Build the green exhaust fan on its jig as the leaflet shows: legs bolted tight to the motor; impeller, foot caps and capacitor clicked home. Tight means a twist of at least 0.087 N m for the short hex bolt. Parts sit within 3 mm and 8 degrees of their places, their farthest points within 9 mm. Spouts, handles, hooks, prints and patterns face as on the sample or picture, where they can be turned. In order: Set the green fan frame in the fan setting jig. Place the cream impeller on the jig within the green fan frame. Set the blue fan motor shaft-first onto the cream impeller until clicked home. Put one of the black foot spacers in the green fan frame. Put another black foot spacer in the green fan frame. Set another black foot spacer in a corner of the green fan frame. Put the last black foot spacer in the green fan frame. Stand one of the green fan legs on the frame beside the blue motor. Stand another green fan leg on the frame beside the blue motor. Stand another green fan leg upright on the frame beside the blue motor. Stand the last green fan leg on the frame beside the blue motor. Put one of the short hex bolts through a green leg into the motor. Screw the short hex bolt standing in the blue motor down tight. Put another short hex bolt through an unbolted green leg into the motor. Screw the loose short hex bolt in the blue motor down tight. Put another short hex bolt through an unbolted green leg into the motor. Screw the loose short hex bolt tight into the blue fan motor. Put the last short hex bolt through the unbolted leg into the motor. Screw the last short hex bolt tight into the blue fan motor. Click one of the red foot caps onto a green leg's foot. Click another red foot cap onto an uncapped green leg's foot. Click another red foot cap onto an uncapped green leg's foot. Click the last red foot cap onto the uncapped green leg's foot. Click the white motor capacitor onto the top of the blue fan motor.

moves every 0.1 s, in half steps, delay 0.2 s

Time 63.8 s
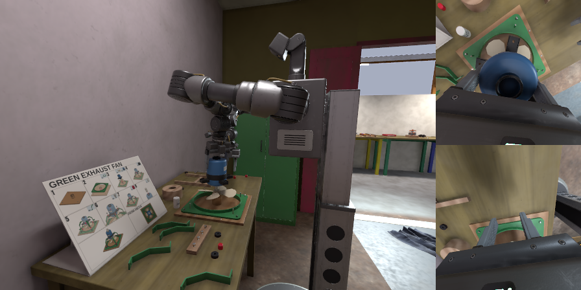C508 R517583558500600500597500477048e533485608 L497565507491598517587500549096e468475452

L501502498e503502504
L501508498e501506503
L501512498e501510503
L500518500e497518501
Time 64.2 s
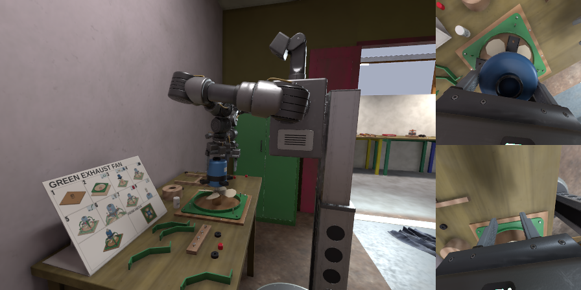C508 R518583557500600500597500477048e533485608 L498566506490598517587500549096e468476452

L500522500e500518504
L500526500e498522504
L498492499
hold
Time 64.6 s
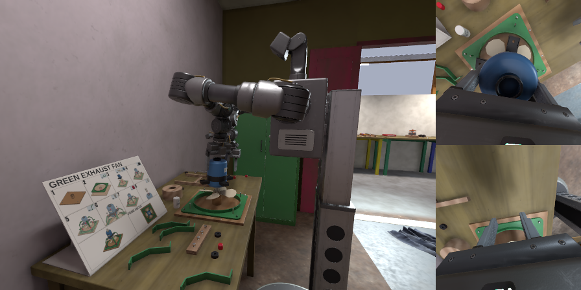C508 R518583557499600500597501477048e533485608 L498566506490598517587500549096e468477452

L499492502
hold
R504498497
hold
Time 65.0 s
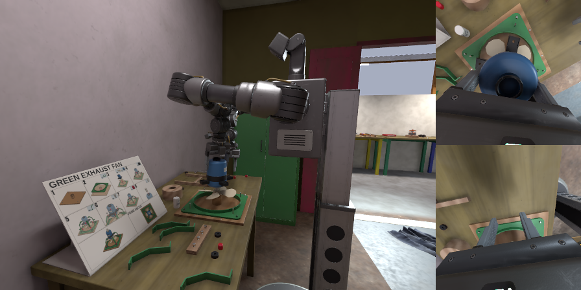C508 R517584558500600500597500477048e533485608 L497566507491598517587500549096e467476452

L500502500500500500514
hold
hold
L501500498
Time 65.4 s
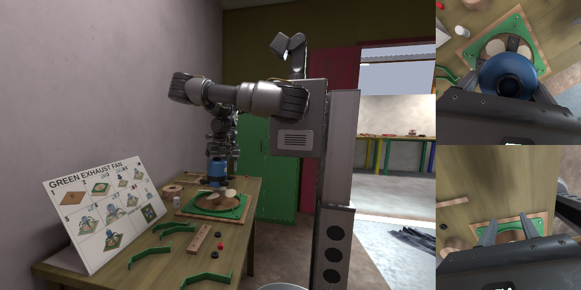C508 R518583557500600500597500477048e533485608 L498566506490598517587500549096e468477452

hold
hold
hold
hold
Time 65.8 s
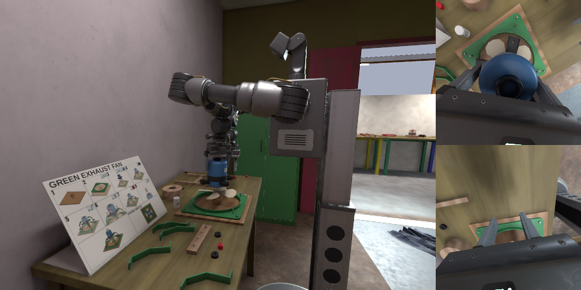C508 R518584557500600500597500477048e533485608 L498566506490598517587500549110e467477452

R478504504497502501497 L502486496
R452510506495506502497 L503468495e505458494
R420518510492510503500 L505448491e512428490
R403522513489510503500 L505438487e512424481
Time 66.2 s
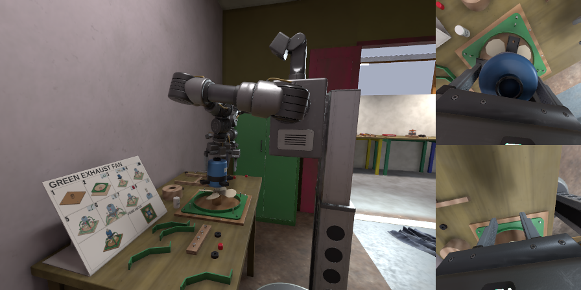C508 R517584557500600500597500477048e534486608 L498566506490598517587500549110e467476452

R393524514489512503500 L503432472498498499500
R390524513489512503500 L497436453499496497460
R391522511491512504500 L482454425497490496460
R388524512490512506500e469524468 L467476404497486496460
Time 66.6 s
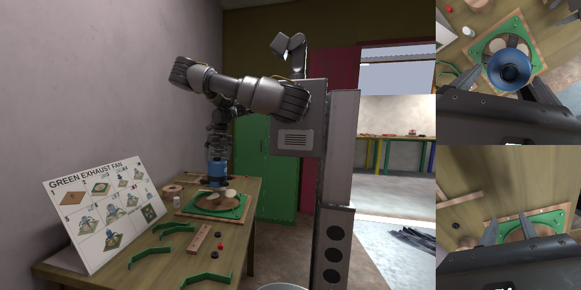C508 R498588560498600493595500470045e532490607 L499554503490598517587500550110e470463449

R387524513490512506500e464526461 L452496394495482497460
R389524514490512506500e465526455 L443508396495482497460
R389524514490512506500 L440512399495480497469
R391524515490512506500 L443518401496478495500
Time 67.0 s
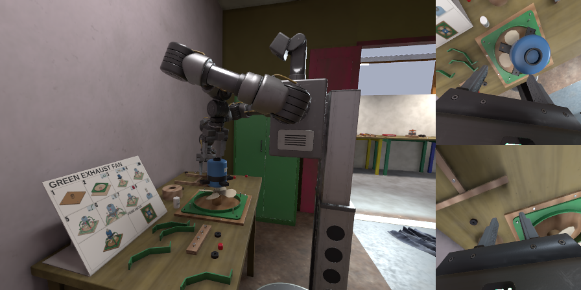C508 R479592563495599487593500463045e526495601 L494548489491598515583499556084e467458430

R389524514490512506500 L449526399496476495500e498526391
R395526511490512506500 L455540400496472495500e507518404
R427532502492510507500 L471558408495468497500e505524430
R462534496 L487574421496464495500e500542448
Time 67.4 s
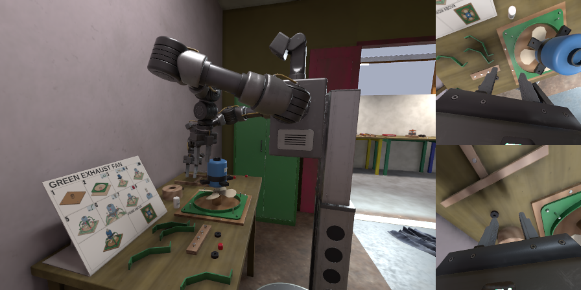C508 R457597566491598480590499456045e517502588 L483551469491599511574499567046e464463407

R488524498498504504500 L507590438494462495500
R496510498 L521600455496460495500
L533602467496462495500
L539604473498462495500
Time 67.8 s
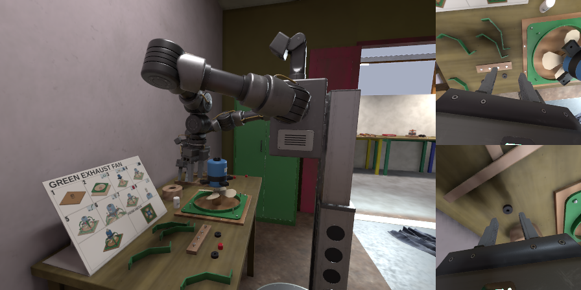C508 R445603566486596476587500451045e512510575 L478566450493600505554499584046e464471395

L541606474498462495500
L545606474498462495500
L555590477498462495500
L566574478500462496500
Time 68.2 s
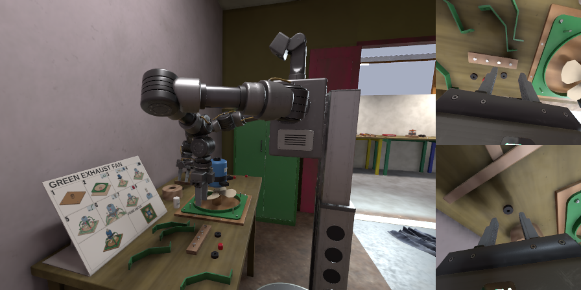C508 R444604566486596476587500450045e512510576 L485587444496600502530500595046e462489396

L561550482499470497500
L549530487499478497500
L526512493
hold
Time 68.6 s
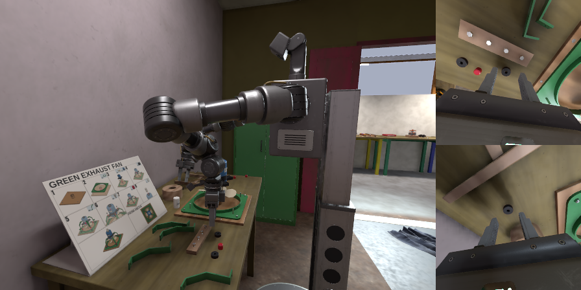C508 R444604566486596476587500450045e512510576 L496603439499600500505500600046e462505397

hold
hold
R497514496
R494530495
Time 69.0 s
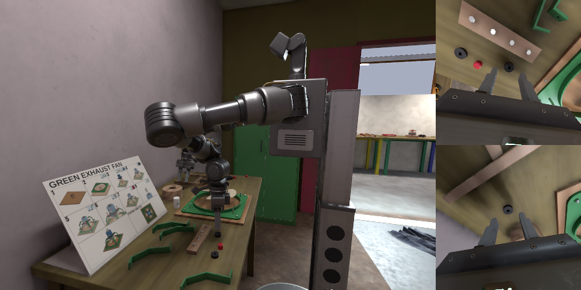C508 R444604566486596476587500450045e512510575 L500604438500600500500500600046e463508398

R494548490e492544451
R492550489e494550443 L500500500
R494540490e495542453
R495522493e499528468
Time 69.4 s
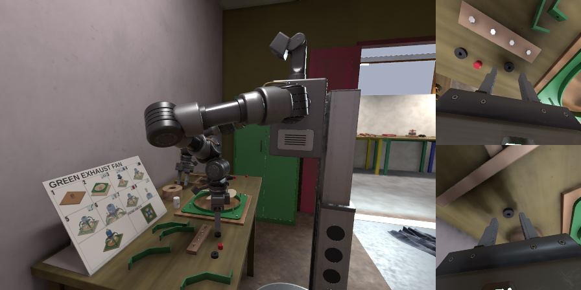C508 R444610565486596476587500450045e511515570 L500604438500600500501500600046e463508398

R498508499e498512486
Re500504496
hold
R499500502500500500460
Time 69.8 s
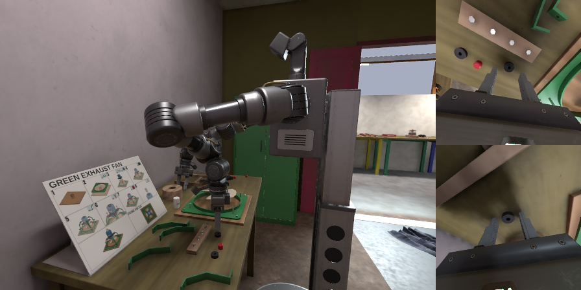C508 R443614563486596476587500450045e511521562 L500604438500600500501500600046e463508398

R500500500500500500460
R500500500500500500460
hold
hold
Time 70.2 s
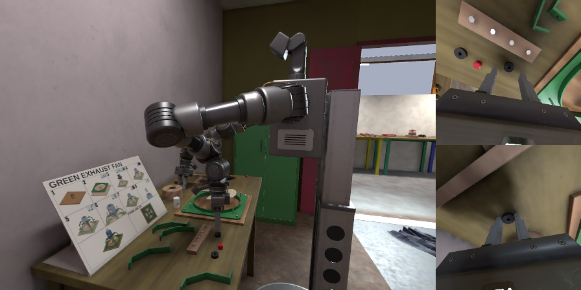C508 R443615563486596476587500450025e511522562 L500604438500600500501500600046e463508398

hold
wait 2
R500482500500498500500
R506464497501492498500
R526456484501480498500
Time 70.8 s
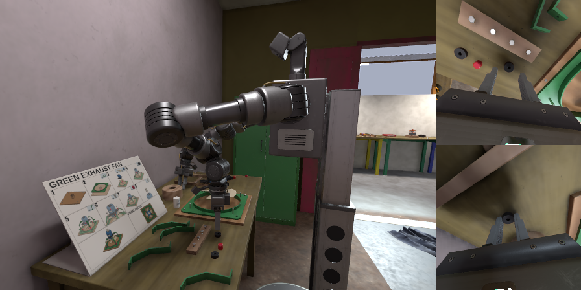C508 R443614564486596476587500450024e511522562 L500604438500600500501500600046e463508398

R551460463500466500500
R569464450500460500500e526440593
R579470444498458499500e521450572
R582476441498458499500e520458553
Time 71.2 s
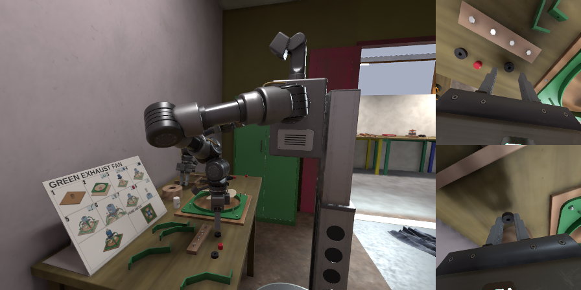C508 R449606559490596475594501465024e512512574 L500604438500600500501500600046e463508398

R583478440498458499500
R582478441499458497500
R581480443499458497500
R578484446501458498500
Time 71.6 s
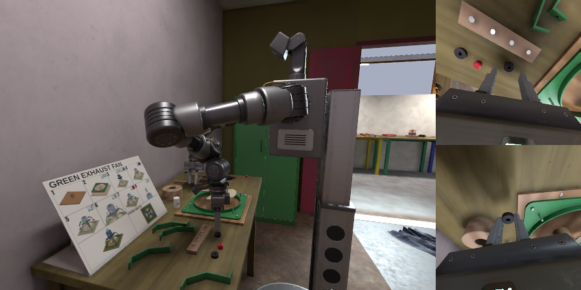C508 R464601547497596473600501492024e516503586 L500604438500600500501500600046e463508398

R571492449500460500500
R546508468498470499500
R521522486498482499500
R505522498499492497500
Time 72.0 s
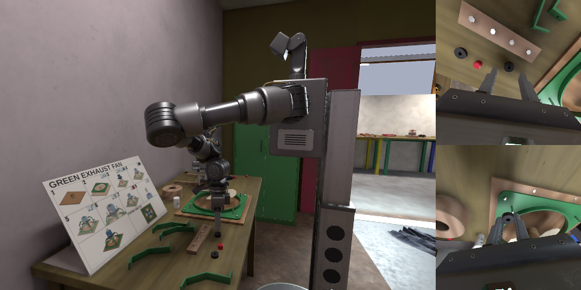C508 R479599537505596473598501520024e517499588 L500604438500600500501500600046e463508398

hold
hold
hold
hold
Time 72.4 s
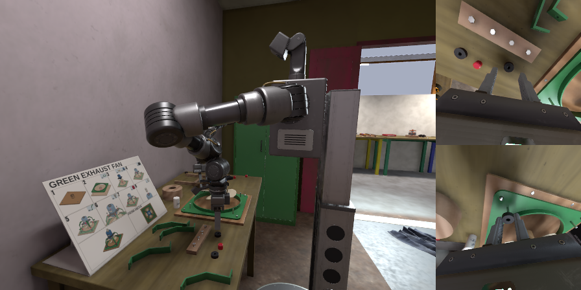C508 R480602536508596473597500526024e517501587 L500604438500600500501500600046e463508398

hold
R500504500
R500508500
R500510500
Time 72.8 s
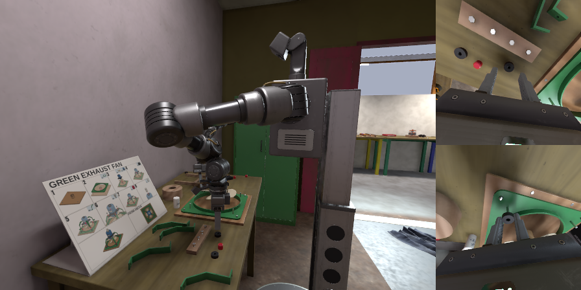C508 R480602536508596473597500526024e517501587 L500604438500600500501500600046e463508398

R500512500
R499512502
R499514502
R499518502
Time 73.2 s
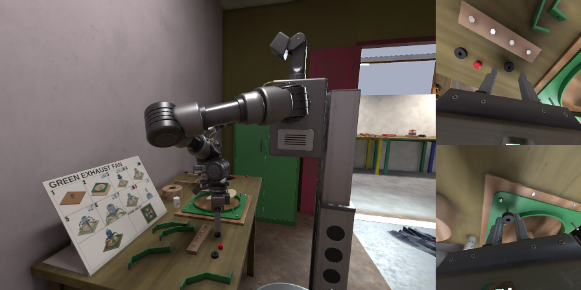C508 R480604536508596473597499526024e516502586 L500604438500600500501500600046e463508398

R500516500e499506497
R500512500e497500494
R500510500e497502494
R500510500e498506495
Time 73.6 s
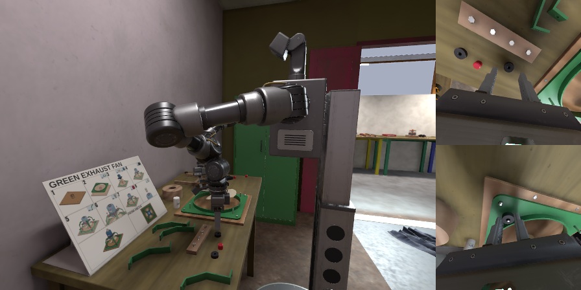C508 R480607537508596473597500526024e516504586 L500604438500600500501500600046e463508398

R500514500e503512499
R500512500
R500512500
R500510500
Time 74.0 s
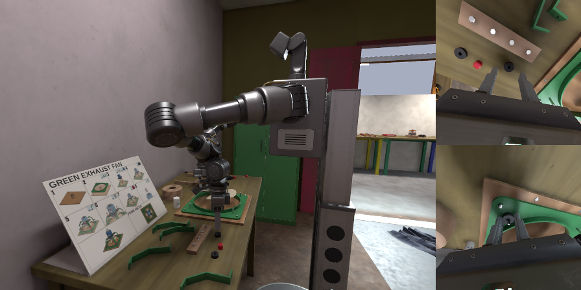C508 R480609536508596473597500526024e516505585 L500604438500600500501500600046e463508398

R500514500
R500520500
R497502501500500500500
R499502502
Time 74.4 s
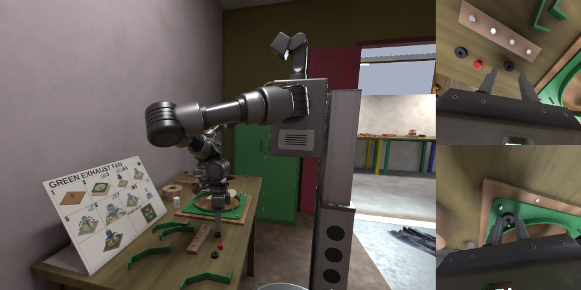C508 R480610537507596473597500526024e516506585 L500604438500600500501500600046e463508398

hold
R500502500
hold
hold
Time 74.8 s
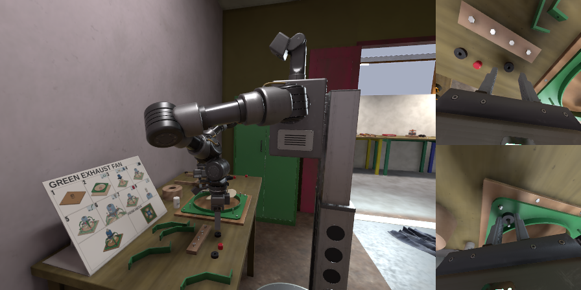C508 R480610537507596473597500526024e516506585 L500604438500600500501500600046e463508398

R500502500500500500510 L500502500
L499512502
L499524502
L499538502
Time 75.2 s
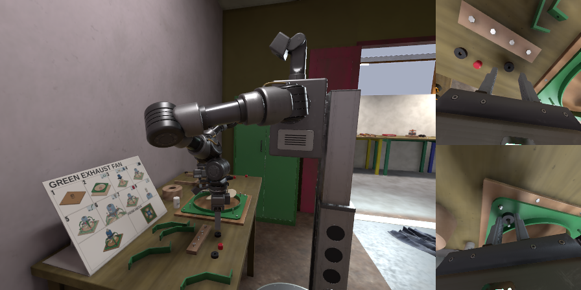C508 R480610537507596473597500526024e516506585 L500604438500600500501500600046e463508398

L499544502
L500542500
L500534500
R502500501 L500522500
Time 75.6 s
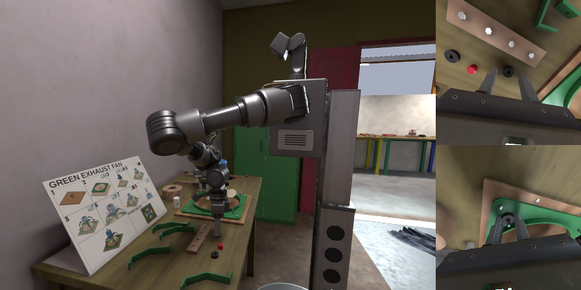C508 R480610537507596473597500526025e516506585 L500611439500600500501500600046e464513397

L502512501
L502508501500500500460
L502508501500498500460
L502508501500498500460
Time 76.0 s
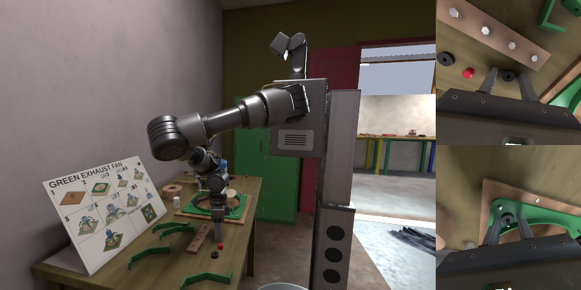C508 R481610537507596473597500526034e516506585 L500615439500600500501500600046e465517396

L500508500500500500471
hold
hold
hold
hold
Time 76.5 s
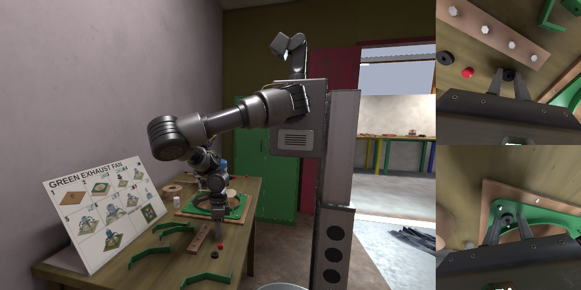C508 R481610537507596473597500526034e516506585 L500615439500600500500500600024e465517396

R498484504 L500492500
R497466510 L496472503500496500500
R498442521504500500500 L486444518500488500500
R509428534508500502500 L476428537500480500500e477430540
R530428556513500505500 L462436559500478500500
R549436575516500504500 L450450575498478499500
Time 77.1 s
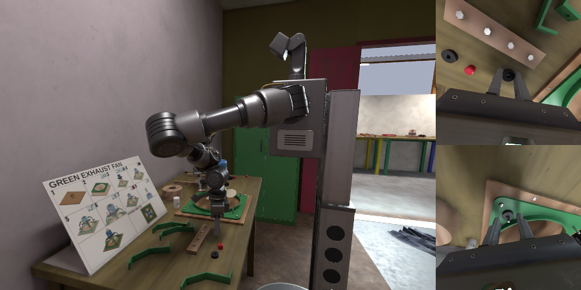C508 R480604539507596474597500526034e517502587 L499610440500600500497500600024e464513398

R561440586519500503500e546434562 L442462585498478499500
R560444583519500503500e547438554 L441468587500478500500
R551454567514500503500e541448542 L439476588502476501500
R537468546510500503500 L439486588502476501500
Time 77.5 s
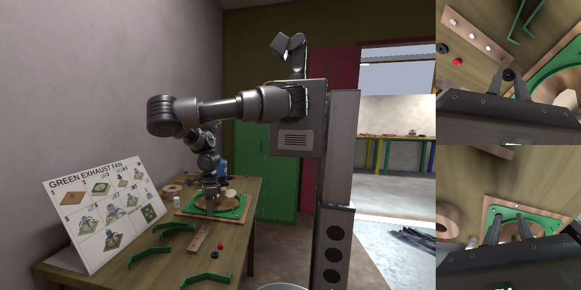C508 R488590552504599484597500526034e524489598 L490599454500600500481500598024e460501409

R520482526 L437496591500476500500
L438506589500478500500
R499500502501498498500 L439514588500478500500
L444520581501478503500
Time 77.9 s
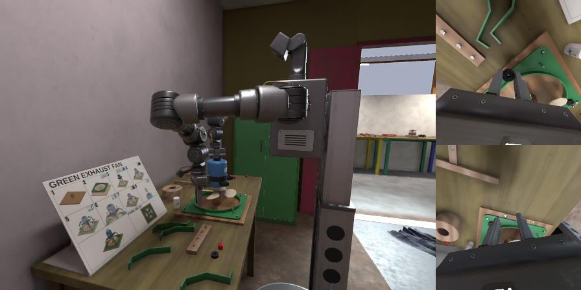C508 R496583562501600492597501525034e531481605 L477596471500600500465500594024e460498421

L462526555501482503500
L484532521502490501500
L497524501502496501500e503514508
hold
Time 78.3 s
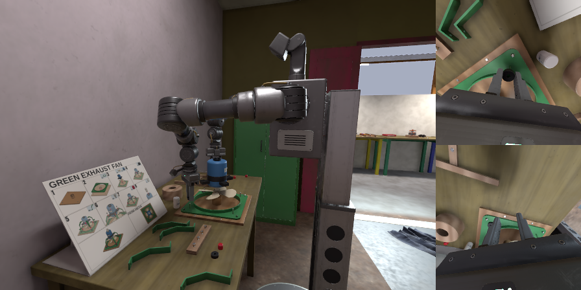C508 R496583563502600492596500526034e531481605 L467599486500600500453501588024e461501434

hold
L502500501500500500500
hold
R500500500
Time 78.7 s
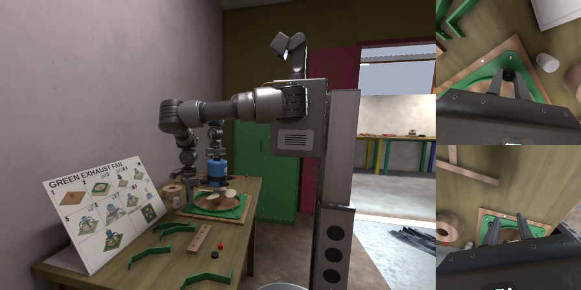C508 R496583562502600492596500526034e531480605 L466602487500600500450500587024e462503435

L501500498
L503500499
L505502498
L504506500
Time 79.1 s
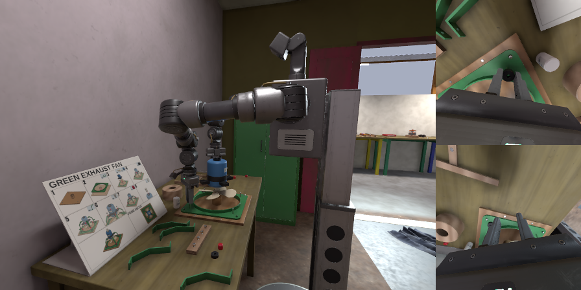C508 R496583563502600492597500526034e531481605 L466602487500600500450500587024e462503435

L502510501
L500512500
L500512500
L500512500
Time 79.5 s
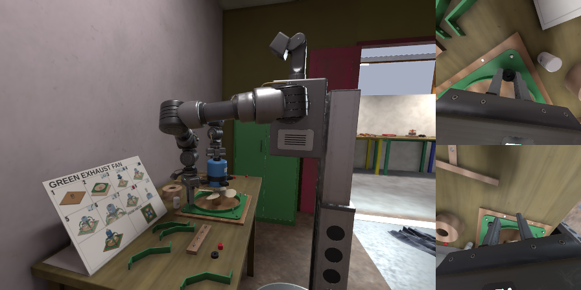C508 R496583563502600492597500526034e531481605 L467604487500600500450500587024e462503435

L500514500
L500512500
L500512500
L501512498
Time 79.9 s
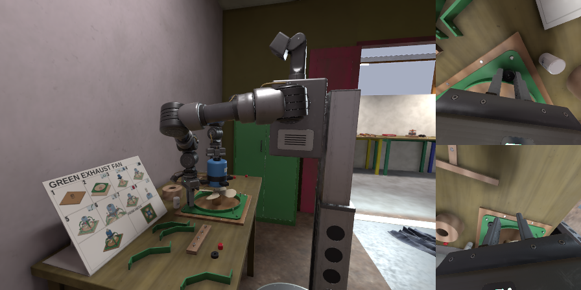C508 R496583562502600492596500526034e531481605 L467606487500600500450500587024e462505436

L501512498
L500512500
L500512500
L500512500
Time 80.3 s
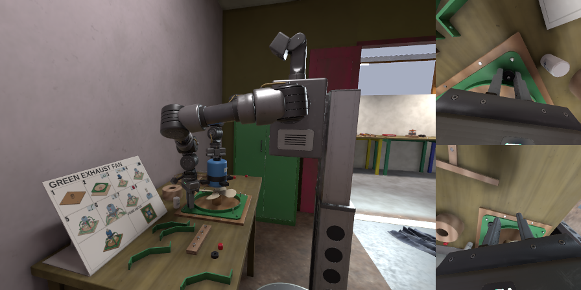C508 R496583563502600492597500526034e531481605 L467608487500600500450500587024e462507436

L500512500
L500512500
L500518500
L500522500
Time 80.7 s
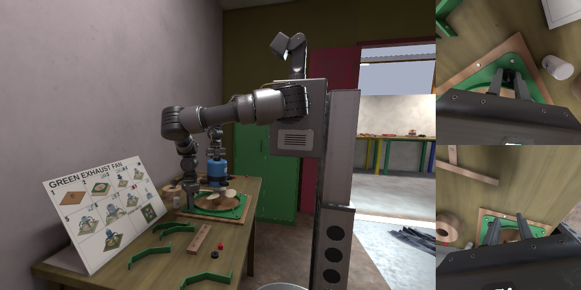C508 R496583563502600492597500526034e531480605 L467610487500600500450500587024e463508436

L500502500
hold
hold
hold
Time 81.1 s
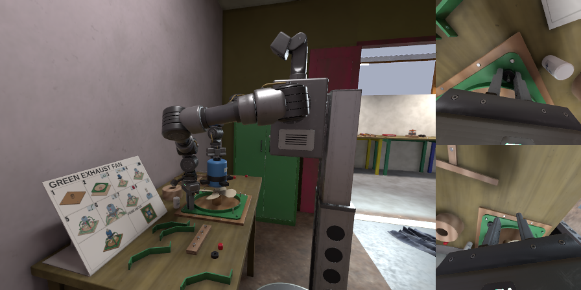C508 R497583562502600492596500526034e531481605 L467610487500600500450500587024e463509436

hold
hold
L500502500500500500510
hold
